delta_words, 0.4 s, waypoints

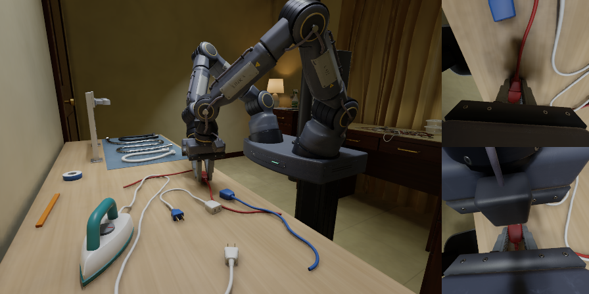R -61 262 715, 17 83 -53, -95 0 -30, 29. L -51 261 686, -6 98 18, -94 0 -34, 24. Camera 282, 0 23 97, 100 0 0

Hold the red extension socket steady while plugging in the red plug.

R up 2 away 2 tipnear 1 close 29 L right 2 up 2 near 2 tipaway 1 tipleft 1 close 23
